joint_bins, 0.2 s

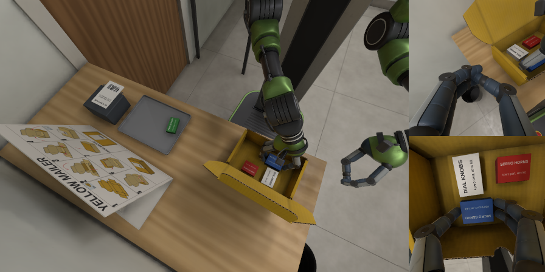R joints -35 11 80 30 -60 113, 495 108 23, 21 0 -98, 0 -100 0, 59, tips 0 -37 146, 12 38 147, -12 40 146. L joints 32 -11 110 50 -102 9, 493 279 134, 80 -22 -56, -47 -81 -35, 0, tips 0 -3 141, 12 1 144, -12 1 144. Torso joints 718. Base. Camera 768 25 670, -32 -25 -91, -53 84 -5

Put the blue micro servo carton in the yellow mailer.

129 127 152 124 107 138 120 128 127 128 128 128 128 128 128 128 128 128 128 128 128 128 1 128 128 128 128 128 128 128 128 128 128 128 128 128
